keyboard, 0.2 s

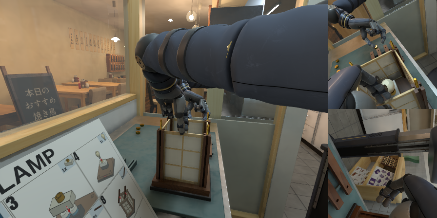R 143 222 693, -13 75 -65, 97 -3 -22, 27, tips 15 27 123, 23 69 125, 7 69 125, -10 40 65, -22 39 59. L 54 164 443, 21 98 -5, -20 -1 -98, 7, tips 15 -37 125, 24 -58 126, 6 -59 125, -10 -43 56, -22 -42 51. Base. Camera 380, 1 24 97, 100 -2 0

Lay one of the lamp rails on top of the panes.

R> d13 f16 w6 i8 l1 z5 index 0 1 1 L> a16 r13 s30 i1 q2 j2 z15 thumb 0 4 -1 index 0 -3 -1 middle 0 -3 0 ring 0 1 2 little 0 1 4
